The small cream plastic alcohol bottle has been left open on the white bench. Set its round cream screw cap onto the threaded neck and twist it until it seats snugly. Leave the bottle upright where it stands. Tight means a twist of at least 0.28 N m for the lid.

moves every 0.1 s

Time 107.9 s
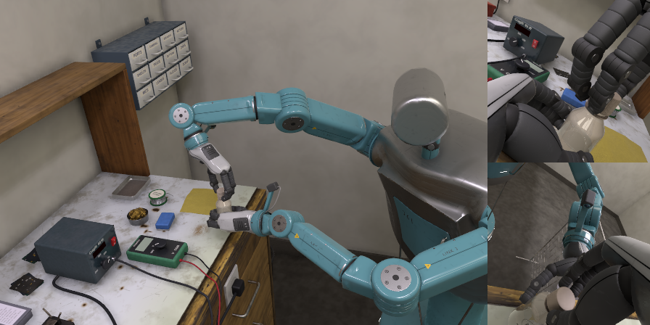C530 R469662496500600501565500424027t515526624i521568625m504568625e519617517 L469678495469534589594500533035t515480624i521431625m504430625e559673411

Rt500503500i500496500m500496500
Rt500498500i500496500m500496500
R500501500
Ri500501500m500496501
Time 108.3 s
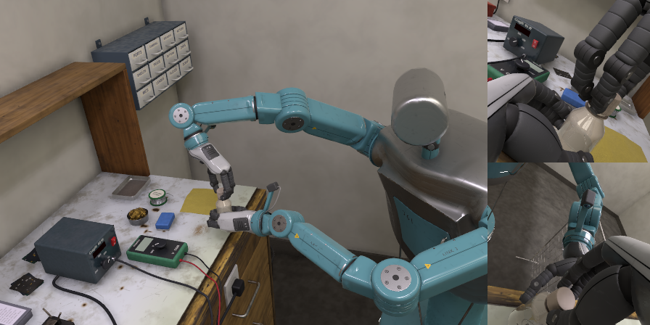C530 R469662496501600500565500424024t515525624i521564625m504563625e519617517 L469678495469534589594500533035t515480624i521431625m504430625e559673411

Rm500496501
Rm500496500
Rt501505499i500497499m500498499
Rt501516496i499490497m501495497
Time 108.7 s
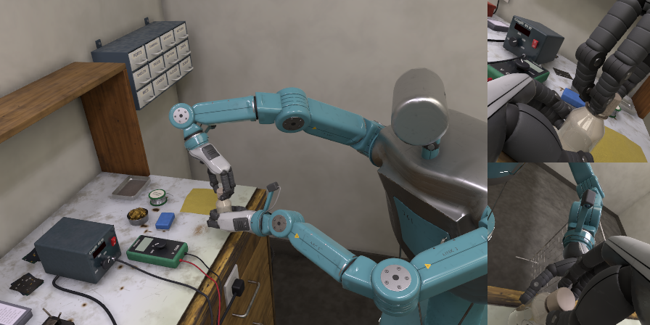C530 R469662495501600500565500424023t515525624i521565625m504560626e519617516 L469678495469534589594500533035t515480624i521431625m504430625e559673411

R500501501t502518495i499489497
R500501501500503500500t501514497i499492498
R500501500500510500500t502517495i500490497m500494497
R499501500500517500500t502519494i500488496m500493497
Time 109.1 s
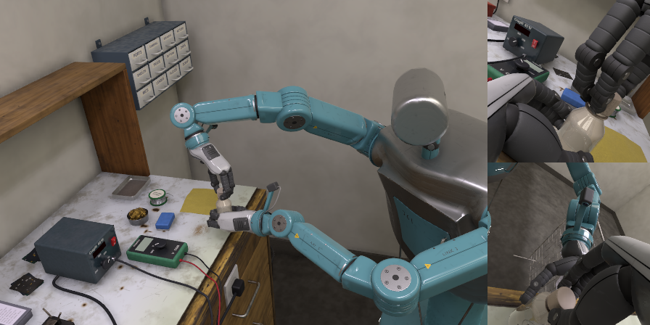C530 R469662496501600500560500420019t514528624i521563625m504560625e520615516 L469678495469534589594500533035t515480624i521431625m504430625e559673411

R499501500500523500500t503521494i499487496m500492497e516480499
R499501500500526500500t503519494i499488496m500493497e519475505
R500500500500526500500e520475506
R500501500500526500500t506522493i499487496m501492497
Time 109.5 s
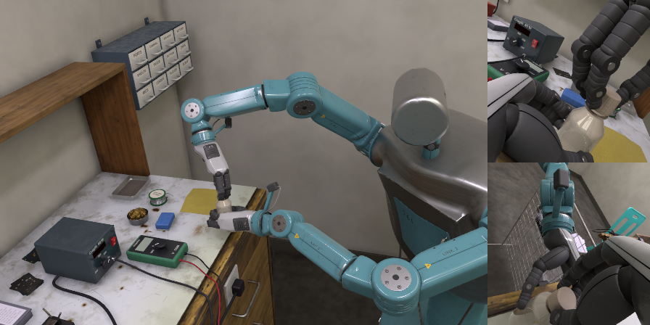C530 R469662496501600500528500404018t512528623i521562625m504561625e527606517 L469678495469534589594500533035t515480624i521431625m504430625e559673411

R499501499500527501500t507525492i499485495m501490496e521481498
R499500499500527501500t508528490i499484494m501489495
R499501500500527500500m500488495e520485496
R499501500501521500500t511528489
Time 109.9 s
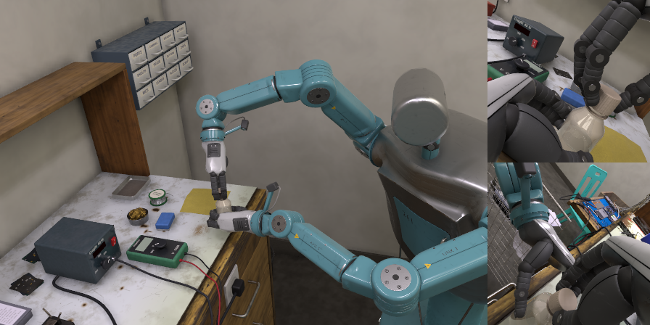C530 R469662495500600500489500401017t509529623i523560624m504561625e536599515 L469678495469534589594499533035t515480624i521430625m504430625e559673411

Rt513528489
R498500500500503500500
hold
Rt515527490
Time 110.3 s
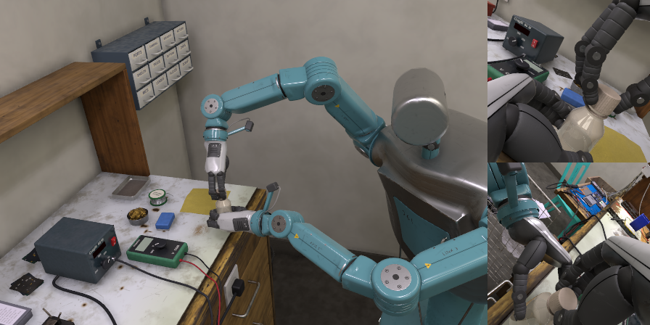C530 R469662496500600500481500402016t508530623i523560624m504561625e538598514 L469678495469534589594499533035t515479624i521430625m504430625e559673411

R499501500500504500500
R499501500500510500500t516528490i497485494
R499500500500514500500
R499500500500516500500e513499485
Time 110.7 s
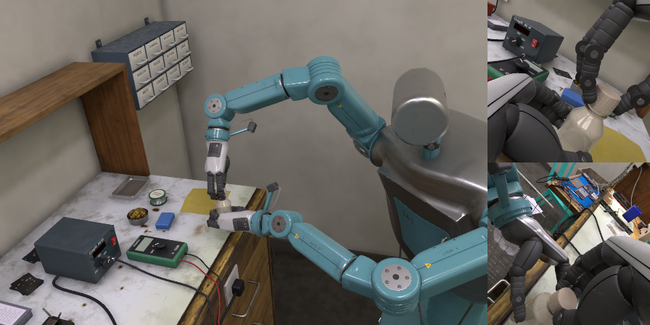C530 R469662495501600500470500405017t509529623i522561624m504561625e540597512 L469678495469534589594499533035t514479624i521430625m504429626e559673411

R499500500501513500500t517528489
Lt503470491i499522493
R499501501500503500500
Rt518529489
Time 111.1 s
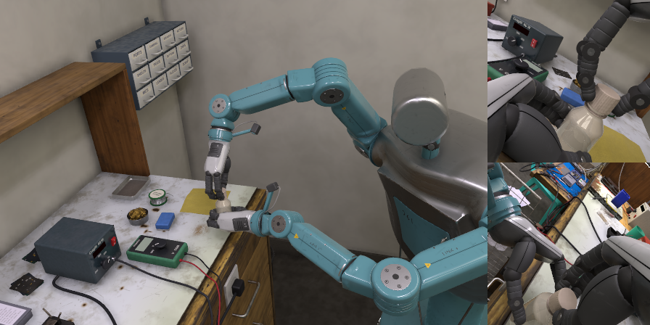C530 R469662496500600500459500409017t509529623i522561624m504561625e543597509 L469678495470534589595500532035t514479624i521430626m504429626e559672411

hold
R499501500500503500500t519529488
R499500500500506500500e505502491 Lt505471492m500514495
R500500500500507500500
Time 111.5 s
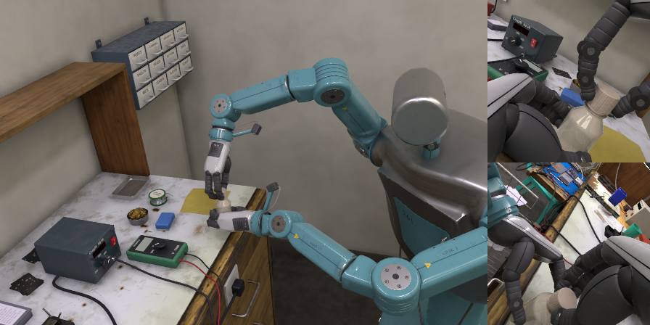C530 R469662496500600500456500410017t512529624i522561624m504561625e543597507 L469678495470534589595500532035t514479624i521430626m505429626e559672411

hold
hold
R499501500501502500500
hold
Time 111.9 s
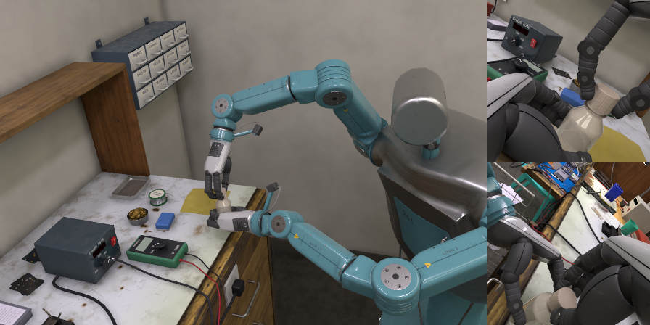C530 R469662495500600500454500411017t512529624i522561624m504561625e544597506 L469678495470534589595500532035t514479624i521430626m505429626e559672411

hold
R499500501t510515496i498492497m500494498
R500499501t499500500i500499500m500499500
Rt500499500i500501500m500501500
